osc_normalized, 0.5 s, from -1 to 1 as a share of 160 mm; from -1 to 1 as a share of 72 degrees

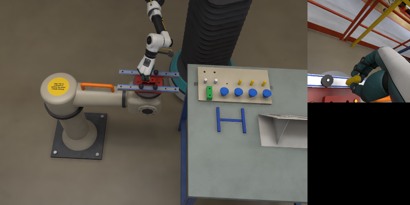R 429 -622 982, 0 1 -100, 72 -70 -1, 7, tips 15 34 124, 24 57 126, 6 54 125, -10 43 56, -22 42 51. Base. Camera 1363 -917 2524, -45 16 -88, 30 95 2

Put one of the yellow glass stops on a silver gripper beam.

[-0.109, -0.536, -0.168, 0.001, 0.000, -0.243, 1.00, 0.006, 0.013, -0.007, 0.000, 0.000, 0.000, 0.000, -0.011, -0.010, 0.000, 0.000, 0.000, 0.000, 0.000, 0.000, 0.000, 0.000, 0.000]
